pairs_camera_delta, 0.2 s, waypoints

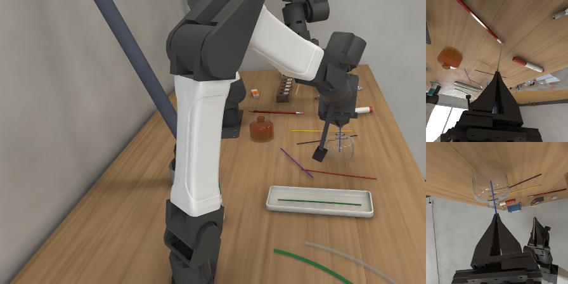R 295 -42 854, 42 14 89, -89 -9 44, 2. L 252 -187 1076, 20 98 5, 97 -20 13, 2. Camera 1276, -13 -88 -46

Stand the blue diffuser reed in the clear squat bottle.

R: position x=+0 y=+1 z=+1 rotation rx=-0.1 ry=+0.0 rz=+0.1 grip=+15 | L: position x=+0 y=+0 z=+0 grip=-2
